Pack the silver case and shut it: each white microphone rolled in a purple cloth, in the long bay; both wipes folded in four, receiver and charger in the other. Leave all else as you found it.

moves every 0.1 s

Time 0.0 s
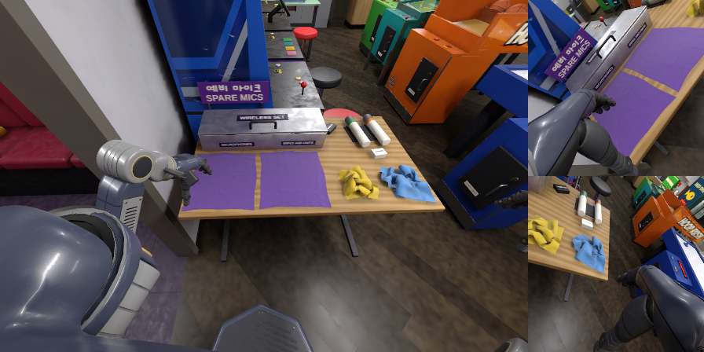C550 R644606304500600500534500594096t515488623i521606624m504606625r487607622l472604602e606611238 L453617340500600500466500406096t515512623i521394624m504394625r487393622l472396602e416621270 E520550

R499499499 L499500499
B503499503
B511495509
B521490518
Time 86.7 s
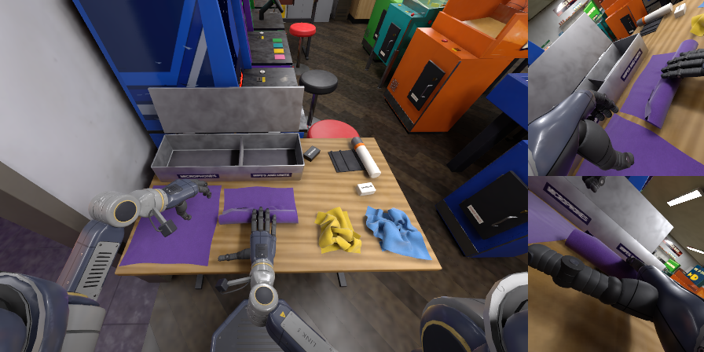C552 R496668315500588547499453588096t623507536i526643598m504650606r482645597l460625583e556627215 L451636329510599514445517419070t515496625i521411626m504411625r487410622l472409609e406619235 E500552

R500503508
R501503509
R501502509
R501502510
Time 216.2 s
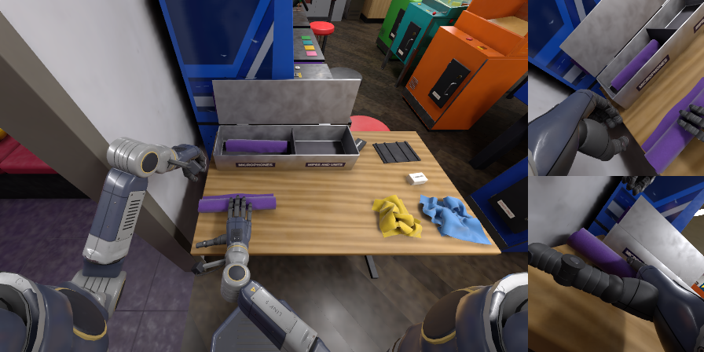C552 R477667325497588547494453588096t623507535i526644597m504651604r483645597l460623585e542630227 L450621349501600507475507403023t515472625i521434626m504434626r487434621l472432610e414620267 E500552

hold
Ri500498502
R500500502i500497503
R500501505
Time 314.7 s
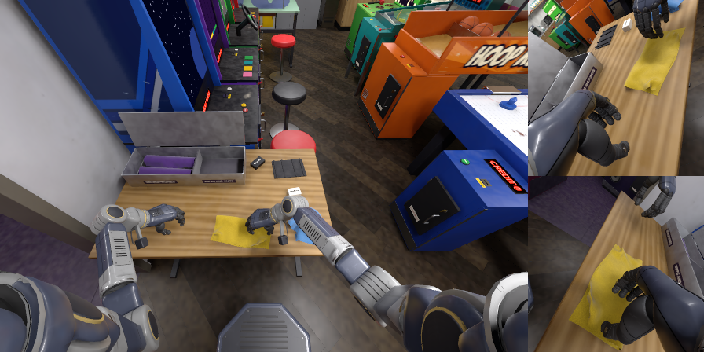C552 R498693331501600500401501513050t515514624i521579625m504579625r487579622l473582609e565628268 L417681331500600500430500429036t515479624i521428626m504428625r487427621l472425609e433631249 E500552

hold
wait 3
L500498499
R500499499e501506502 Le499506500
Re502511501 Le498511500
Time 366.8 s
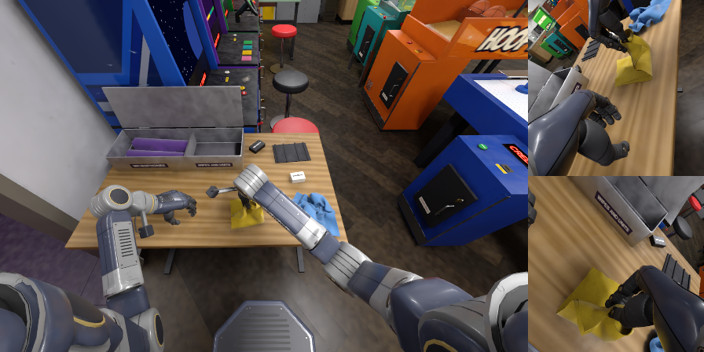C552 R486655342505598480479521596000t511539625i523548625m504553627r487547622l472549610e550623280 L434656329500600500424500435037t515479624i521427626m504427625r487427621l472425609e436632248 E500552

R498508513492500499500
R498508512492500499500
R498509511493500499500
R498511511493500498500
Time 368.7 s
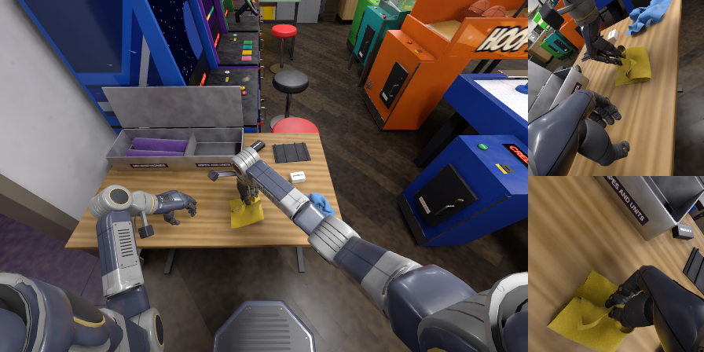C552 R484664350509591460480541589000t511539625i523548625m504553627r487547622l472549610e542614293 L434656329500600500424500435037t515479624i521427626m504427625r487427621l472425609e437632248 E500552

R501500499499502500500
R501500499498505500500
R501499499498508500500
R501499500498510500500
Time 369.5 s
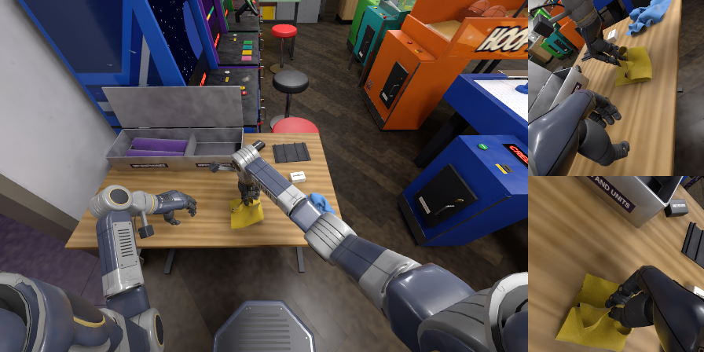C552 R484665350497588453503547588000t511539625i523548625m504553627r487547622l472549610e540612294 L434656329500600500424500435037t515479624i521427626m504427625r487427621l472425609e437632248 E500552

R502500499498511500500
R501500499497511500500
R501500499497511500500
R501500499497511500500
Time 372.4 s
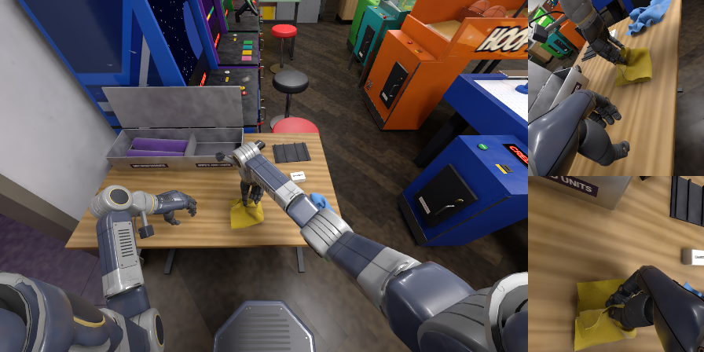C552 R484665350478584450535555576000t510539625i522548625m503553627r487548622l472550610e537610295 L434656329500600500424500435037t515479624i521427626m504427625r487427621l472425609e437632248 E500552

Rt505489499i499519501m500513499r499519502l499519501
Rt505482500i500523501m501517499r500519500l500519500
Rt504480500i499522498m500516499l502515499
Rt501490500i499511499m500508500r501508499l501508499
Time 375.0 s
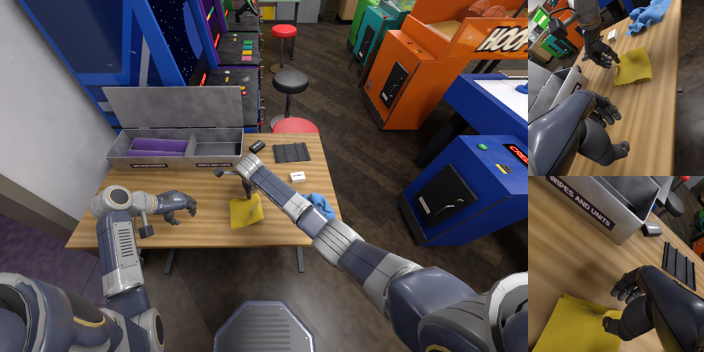C552 R487668362499598480499520598035t515522624i521572625m504572625r488573622l472574609e544615291 L434656329500600500424500435037t515479624i521427626m504427625r487427621l472425609e437632248 E500552

R500501507508492500500
R501501507507492500500
R501501507507492501500
R501500506507492501500
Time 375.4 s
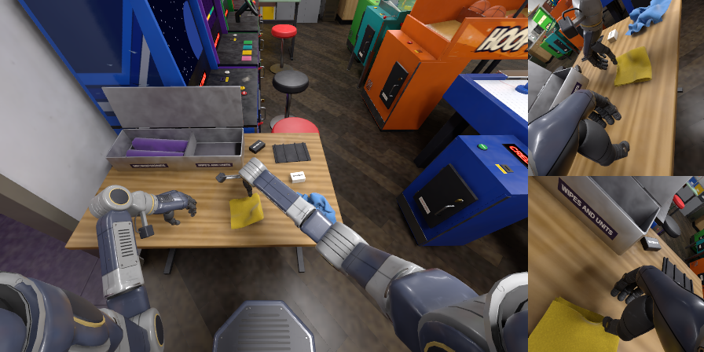C552 R487668366501600491486509599035t515522624i521572625m504572625r488573622l472574609e547617290 L434656329500600500424500435037t515479624i521427626m504427625r487427621l472425609e437632248 E500552

R502498505507493501500
R503495504507494501500
R504490503506495501500
R504485503506496502500
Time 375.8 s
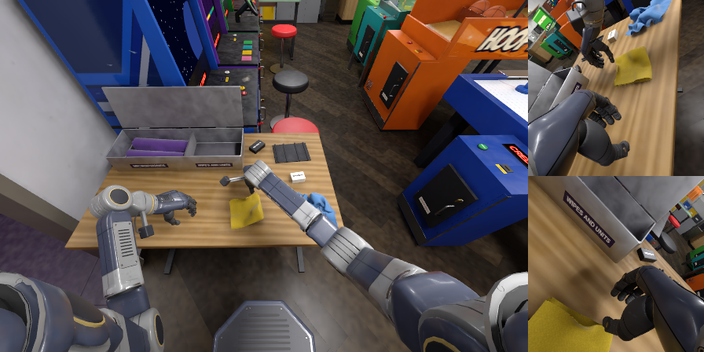C552 R488666369500600499478501598035t515522624i521572625m504572625r488573622l472574609e550619287 L434656329500600500424500435037t515479624i521427626m504427625r487427621l472425609e437632248 E500552

R503483502506497502500
R503484501505497501500
R503486501504498501500
R503490501503498501500
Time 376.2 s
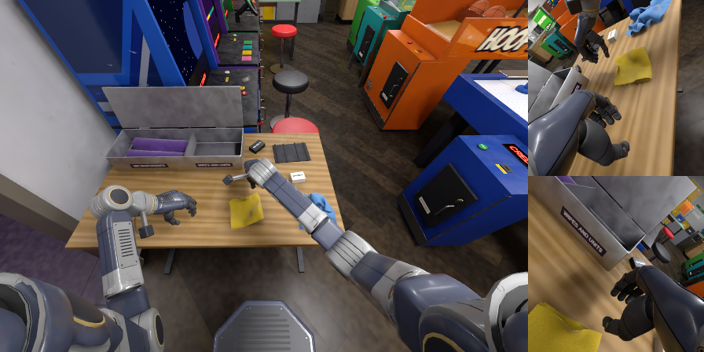C552 R489659370498600508474492596035t515522624i521572625m504572625r488573622l472574609e553620286 L434656329500600500424500435037t515479624i521427626m504427625r487427621l472425609e437632248 E500552

R501495500
R501498499500500500500
hold
hold
E498500
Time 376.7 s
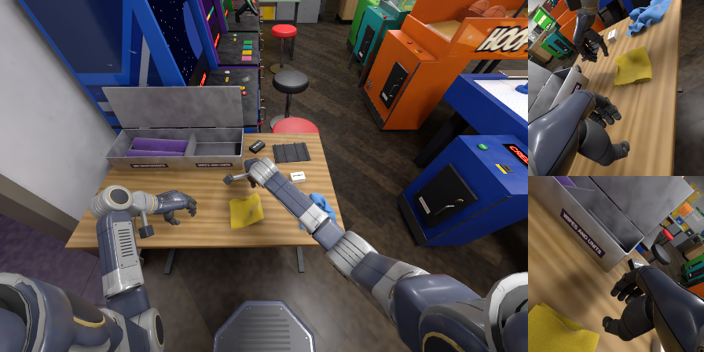C552 R489658370498600508473492596035t515522624i521572625m504572625r488573622l472574609e553620285 L434656329500600500424500435037t515479624i521427626m504427625r487427621l472425609e437632248 E500552

E485501
E459503
E427506
E396508
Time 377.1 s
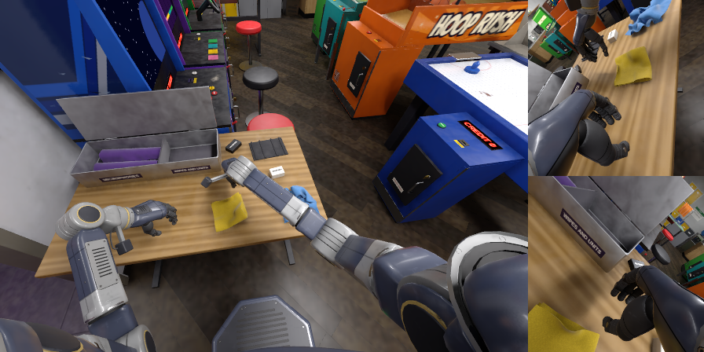C552 R462658365496600507455492589035t515522624i521572625m504572625r488573622l472574609e542620295 L416656314500600500439500421037t515479624i521427626m504427625r487427621l472425609e435631235 E489553

E371510
E354512
E348512
E353512
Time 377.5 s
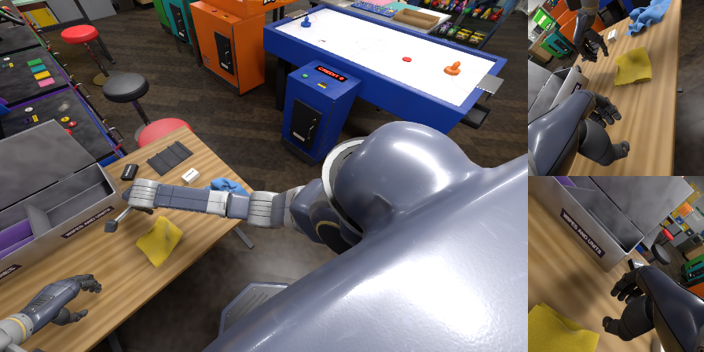C555 R392657318493600504411492546035t515522624i521572625m504572625r488573622l472574609e498619307 L385655250500600500496500400037t515479624i521427626m504427625r487427621l472425609e446631196 E453556

E368511
E393509
E425506
hold
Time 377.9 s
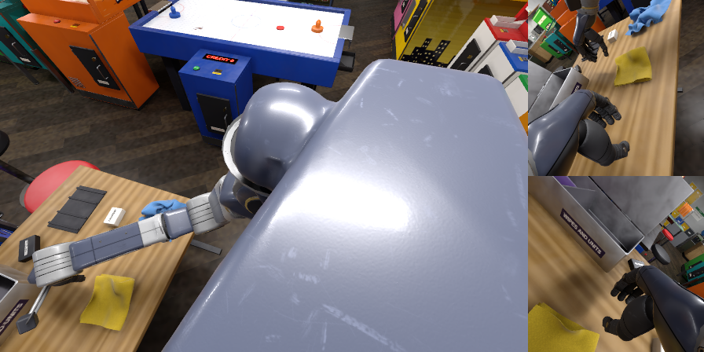C557 R366657263492600500400492503035t515522624i521572625m504572625r488573622l472574609e466619299 L390654198500600500540500408037t515479624i521427626m504427625r487427621l472425609e468630177 E427558

hold
hold
hold
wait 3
E505500
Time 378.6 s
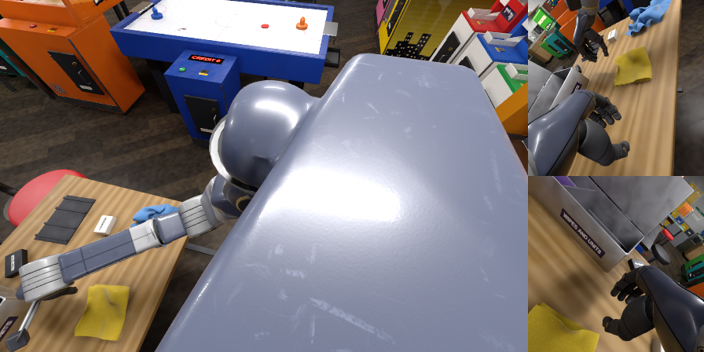C557 R365657258492600500400492499035t515522624i521572625m504572625r488573622l472574609e464619298 L391654194500600500543500410037t515479624i521427626m504427625r487427621l472425609e470630176 E425558

E522498
E550496
E582493
E612491
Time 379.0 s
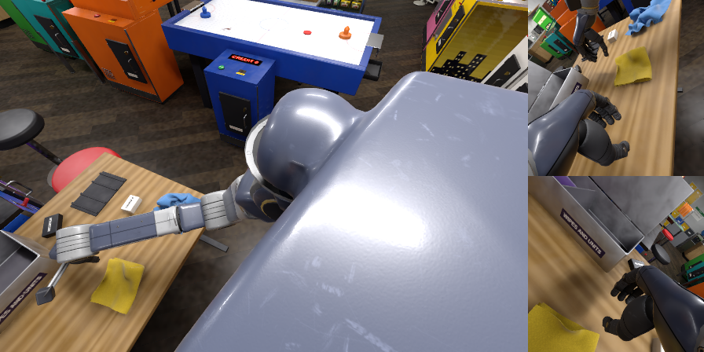C557 R371657281492600501402492516035t515522624i521572625m504572625r488573622l472574609e475619303 L386655214500600500527500404037t515479624i521427626m504427625r487427621l472425609e460630182 E435557

E635489
E649488
E651488
E643489
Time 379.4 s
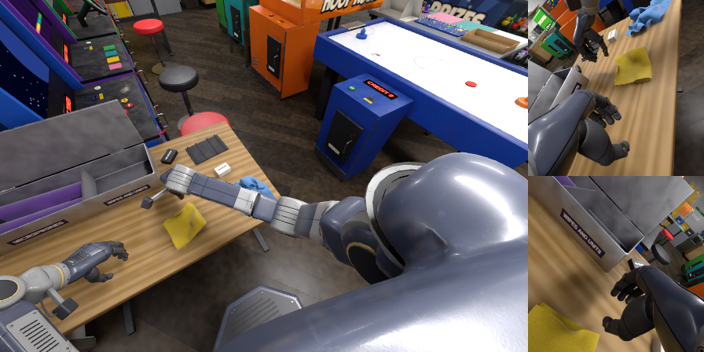C554 R432658353495600506435492576035t515522624i521572625m504572625r488573622l472574609e525620303 L399655292500600500459500409037t515479624i521427626m504427625r487427621l472425609e436631219 E475554

E625490
E598492
E564495
hold
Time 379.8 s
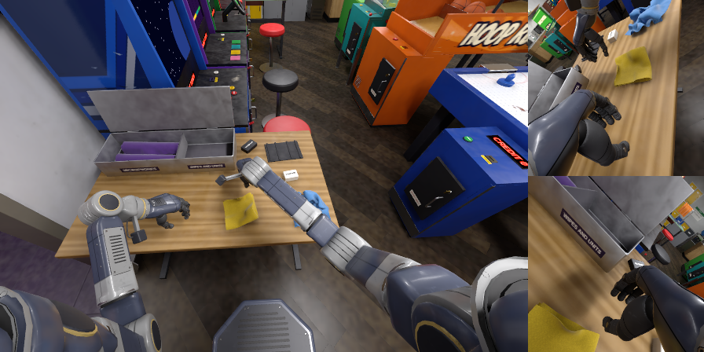C552 R485658370497600508471492595035t515522624i521572625m504572625r488573622l472574609e551620287 L431656327500600500426500433037t515479624i521427626m504427625r487427621l472425609e436632246 E498552

hold
hold
hold
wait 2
R501499498t500499500i500501500l500501500 L502499499t500501500i500499500m500499500r500499500l500499500
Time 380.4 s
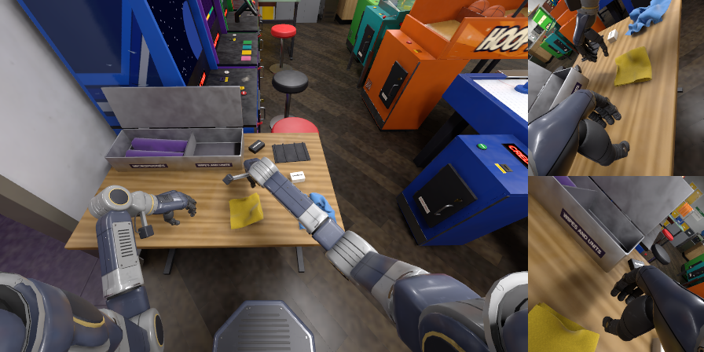C552 R489658370498600508473492596035t515522624i521572625m504572625r488573622l472574609e553620285 L434656329500600500424500435037t515479624i521427626m504427625r487427621l472425609e437632248 E500552

R506496493500498500500t500497500i500502500m500502500r500502500l500502500 L507499499t500502500i500498500m500498500r500498500l500498500
R512492487499495499500i500502500l500502500 L514499499500500501500
R520489480498493499500e517507488 L522498498499499501500
R526487475497491499500 L528498498499498501500
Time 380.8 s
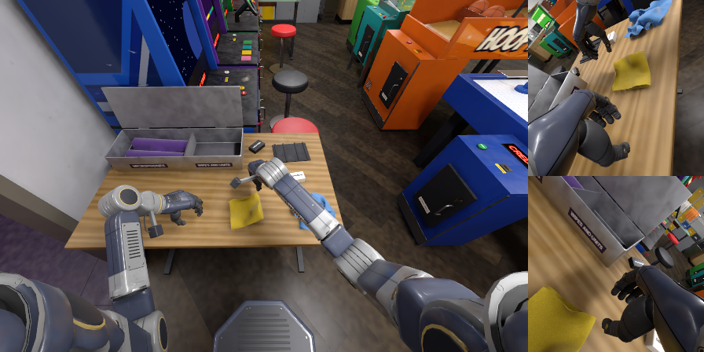C552 R495655364498600506466494594040t515519624i521574625m504574625r488575622l472576609e557623282 L441656328499600499425499434040t515481624i521426626m504425625r487425621l473423609e439632247 E500552

R528488472496490499500 L530498499
R527490471496490499500 L530497499500498501500
R527493472497490498500 L530498498
R527495472497489498500 L530498499500498501500
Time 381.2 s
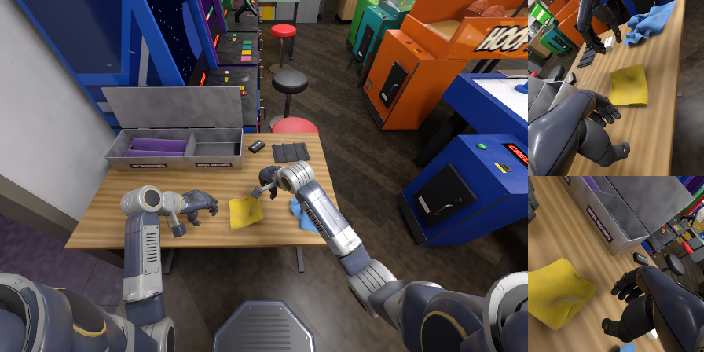C552 R507651352500600501452499587040t515519624i521574625m504574625r488575622l472576609e563627271 L454655328498600499427497432040t515481624i521425626m504425625r487425621l473423609e443633244 E500552

R527498471497489499500 L530498499499498501500
R528500470497489499500 L529498499
R528501470497489498500 L529498498499499500500
R527502471498489498500 L529498498500498500500
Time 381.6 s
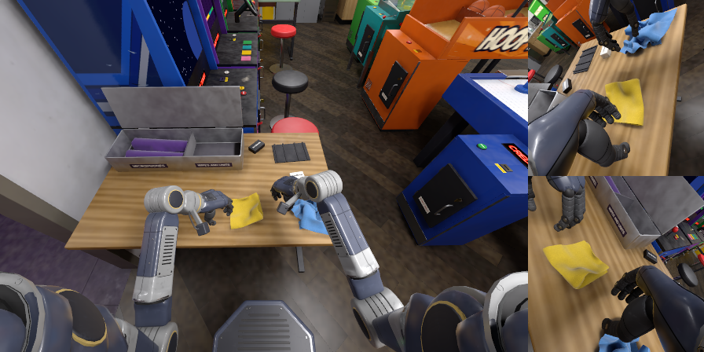C552 R517651341501600498439502580040t515519624i521574625m504574625r488575622l472576609e564631258 L465654328497600497428496431041t515481624i521425626m504425625r487425621l473423609e444633244 E500552

R524504474498490498500 L527498499500498501500
R521505477498492499500 L523498499
R516504482498494499500 L516498499500499500500
R511503487499496499500 L511499499
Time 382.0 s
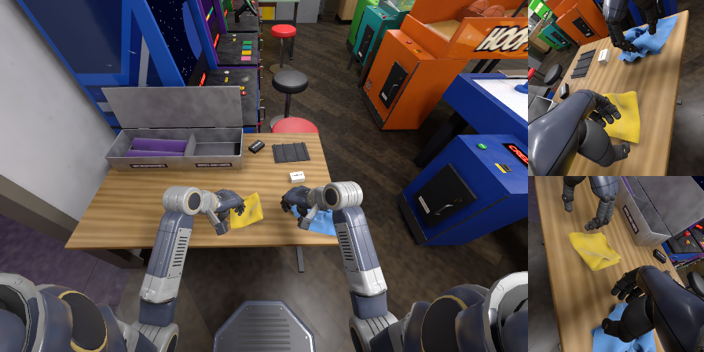C552 R527653330503600496430505571040t515519624i521574625m504574625r488575622l472576609e560632248 L475654328496600497430495429041t515481624i521425626m504425625r487425621l473423609e443633245 E500552

R506501493 L506499499
hold
hold
hold
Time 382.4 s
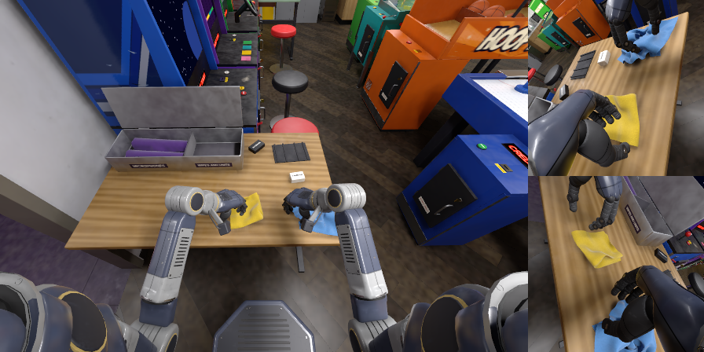C552 R528653329503600496429505570040t515519624i521574625m504574625r488575622l472576609e559633247 L476654328496600497430495429041t515481624i521425626m504425625r487425621l473423609e443633245 E500552

R500500499500499500500
B500499500
B499492500
B496479500
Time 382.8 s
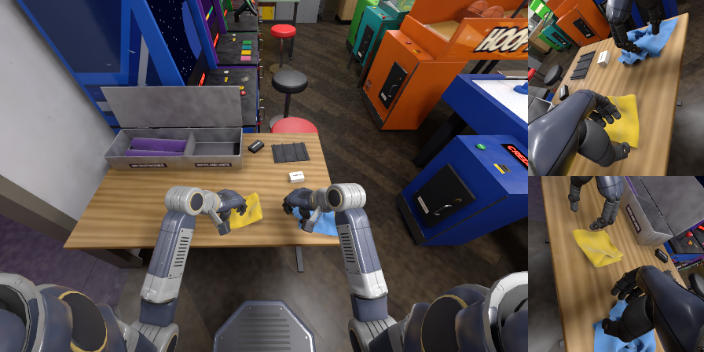C552 R529653329504600496428506570040t515519624i521574625m504574625r488575622l472576609e560633247 L477654328497600497430495429041t515481624i521425626m504425625r487425621l473423609e444633245 E500552

B493464501
B491452501
L506498498500500501500 B490445501
B490444501
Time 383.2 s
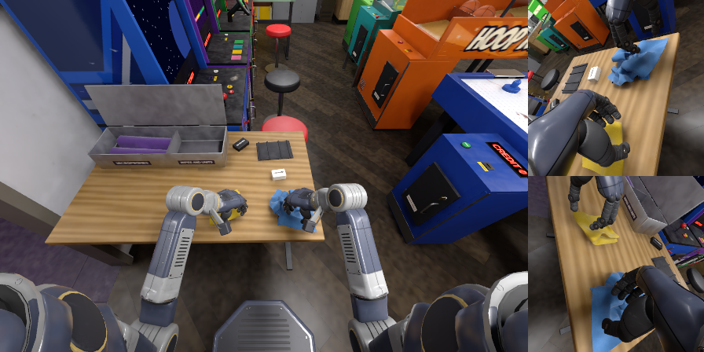C552 R528653329503600496428505570040t515519624i521574625m504574625r488575622l472576609e555633247 L477653328496600497430495429041t515481624i521425626m504425625r487425621l473423609e440633246 E500552

B490447501
B492455501
B494466501
B496480501
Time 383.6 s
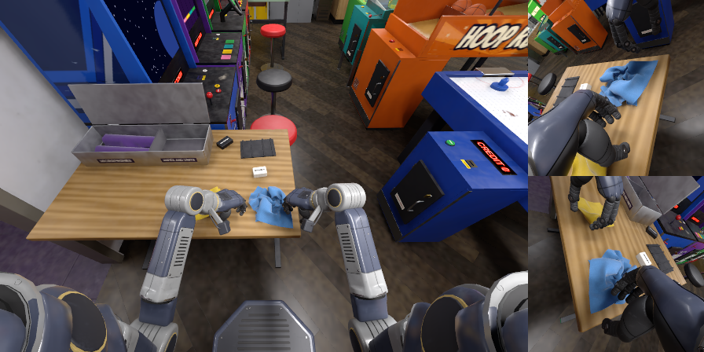C552 R527653329503600496428505570040t515519624i521574625m504574625r488575622l472576609e556633247 L475653328496600496430494429041t515481624i521425626m504425625r487425621l473423609e440633246 E500552

hold
hold
hold
hold
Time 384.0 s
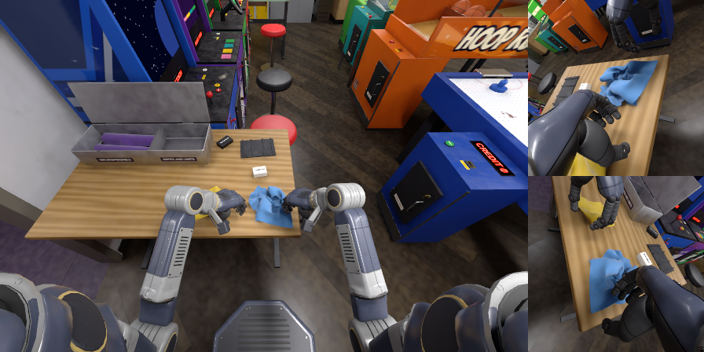C552 R528653329504600496428505570040t515519624i521574625m504574625r488575622l472576609e560633247 L476654328496600496430495429041t515481624i521425626m504425625r487425621l473423609e444633245 E500552

hold
hold
hold
hold
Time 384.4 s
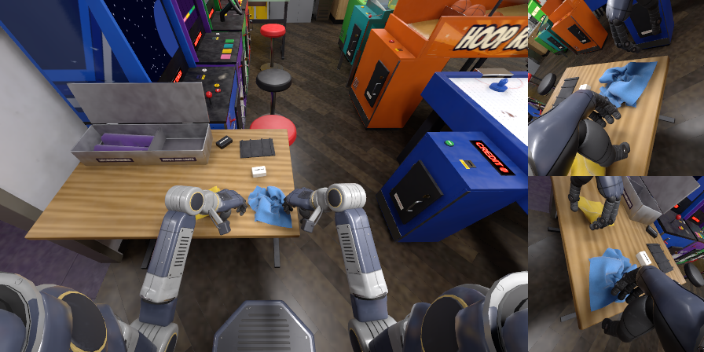C552 R528653329503600496428505570040t515519624i521574625m504574625r488575622l472576609e559633247 L476654328496600496430495429041t515481624i521425626m504425625r487425621l473423609e443633245 E500552

hold
R499501499 L500500501501502499500
R500503498 L502500502502504497500
R499505498 L503500504502507496500
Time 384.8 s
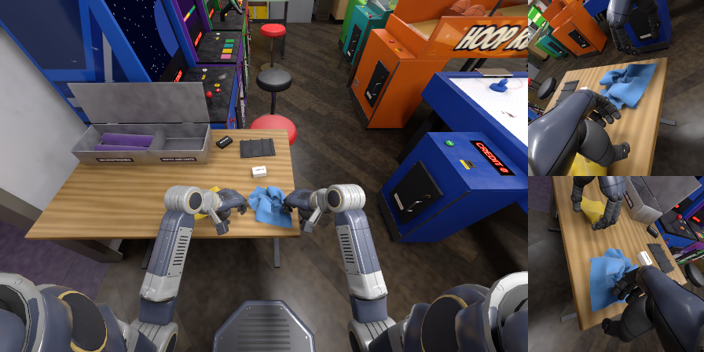C552 R528654329503600496428505570040t515519624i521574625m504574625r488575622l472576609e559633246 L477654329499600498427498432041t515481624i521425626m504425625r487425621l473423609e443633245 E500552

R499506498 L504500506503509495500
R498506498 L505501506503510494500
R499507498 L505502505503510494500
R499507497 L506503505503510494500
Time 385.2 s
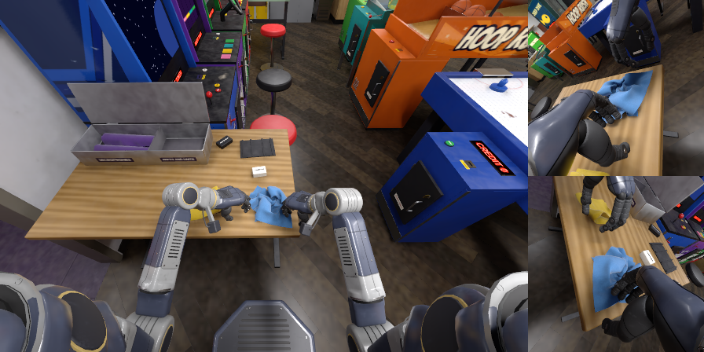C552 R527657328504600496428505570040t515519624i521574625m504574625r488575622l472576609e558633244 L480655332507600502418507444041t515481624i521425626m504425625r487425621l473423609e440632248 E500552

R499507498500501500500 L506504505503510494500
R499507498 L507504505503509494500
R499507498 L507504504503509494500
R500506498 L508505504504510494500
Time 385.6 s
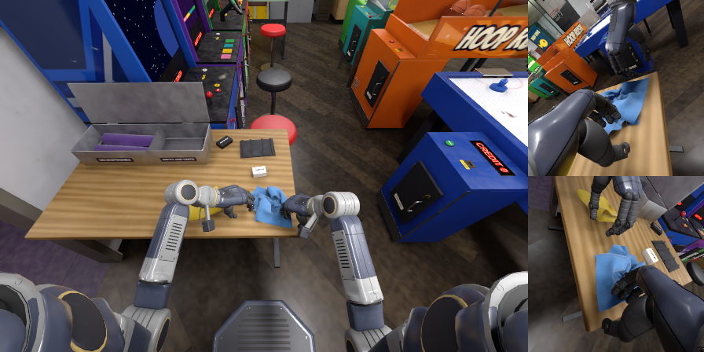C552 R527661328503600496429505570040t515519624i521574625m504574625r488575622l472576609e556633242 L483657335517599505411517457041t515481624i521425626m504425625r487425621l473423609e438632251 E500552

R500506499 L508506504504510494500
R500507499 L508507503503510494500
R500507499 L508507503503509494500
R500507499 L509508502503509494500
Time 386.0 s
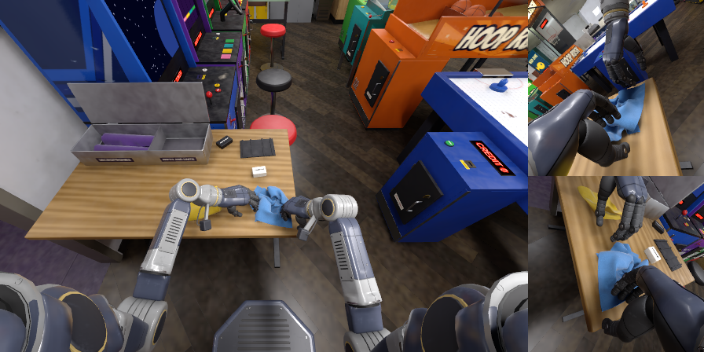C552 R527664328503600496429505570040t515519624i521574625m504574625r488575622l472576609e555633241 L487660337526596506408527471041t515481624i521425626m504425625r487425621l473423609e436631255 E500552

R500507499 L509509502503510494500
R500507499 L509509502503509495500
R500507499 L510510501502506496500
R501506499 L510513500501503498500
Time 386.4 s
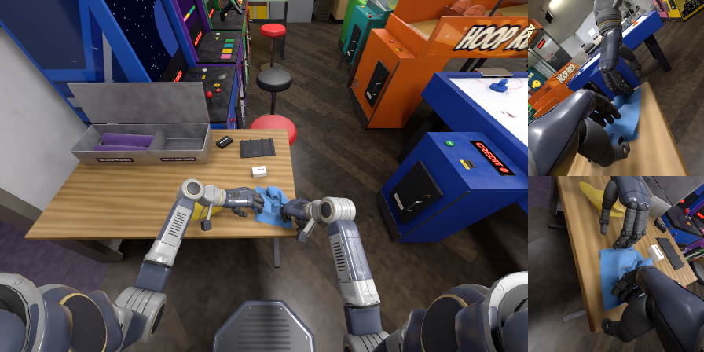C552 R527667328504600496429505570040t515519624i521574625m504574625r488575622l472576609e555633240 L492664338533594506407534483041t515481624i521425626m504425625r487425621l473423609e434630259 E500552

R501505499 L509515500
R500504499 L507513500
L505509500
R500501499 L503504499
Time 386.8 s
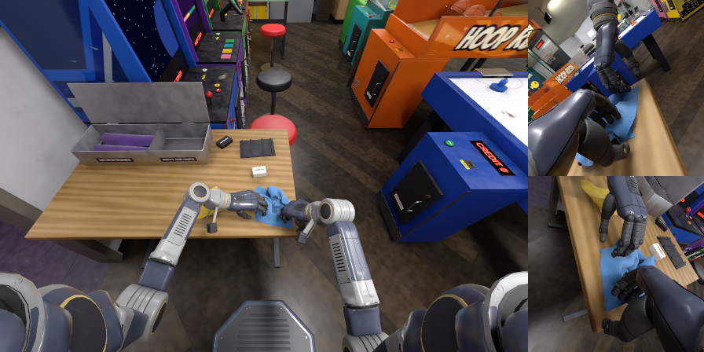C552 R527669328504600496429505570040t515519624i521574625m504574625r488575622l472576609e554633239 L494670338533594506407534483041t515481624i521425626m504425625r487425621l473423609e434630260 E500552

L501501499
hold
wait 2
L502499499
L503499499
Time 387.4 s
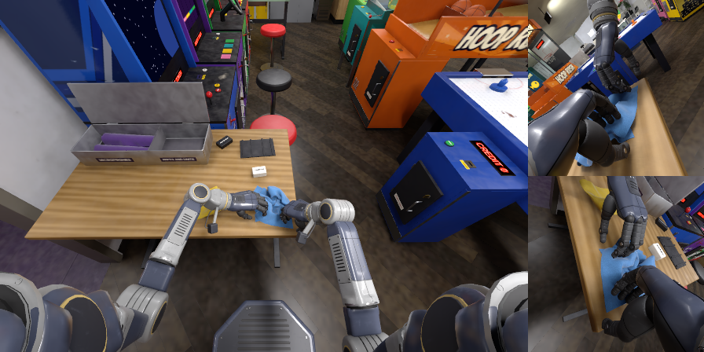C552 R527669328504600496429505570040t515519624i521574625m504574625r488575622l472576609e554633239 L495670338533594506407534483041t515481624i521425626m504425625r487425621l473423609e434630260 E500552

L505500499
L506500500
L507500500
R500500499 L507500500
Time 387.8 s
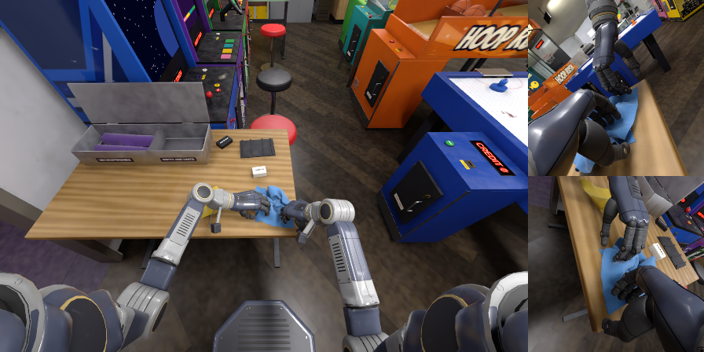C552 R527669328504600496429505570040t515519624i521574625m504574625r488575622l472576609e554633239 L497670338533594506407534483041t515481624i521425626m504425625r487425621l473423609e435630261 E500552

L507500499
L506499499
L505499500
L505500500
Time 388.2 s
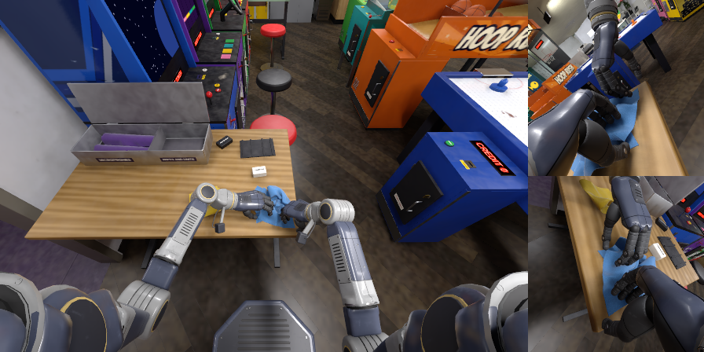C552 R527669328504600496429505570040t515519624i521574625m504574625r488575622l472576609e554633239 L500670338533594506407534483041t515481624i521425626m504425625r487425621l473423609e435629262 E500552

L504500499
L503500499
hold
hold
